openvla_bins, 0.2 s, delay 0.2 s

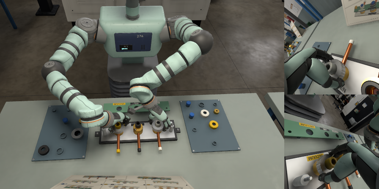R -100 137 826, -2 66 75, 80 -44 41, 51, tips 13 7 105, 20 71 105, 5 70 105. L 69 134 840, -3 65 76, -91 -34 26, 50, tips 13 -7 104, 20 -70 105, 5 -70 106. Base. Camera 771, 2 -66 -75

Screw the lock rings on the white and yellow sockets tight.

128 129 128 128 139 140 105 128 136 127 128 128 127 128 127 127 128 128 127 128 139 141 105 128 121 128 127 128 128 128 128 127 128 128 128
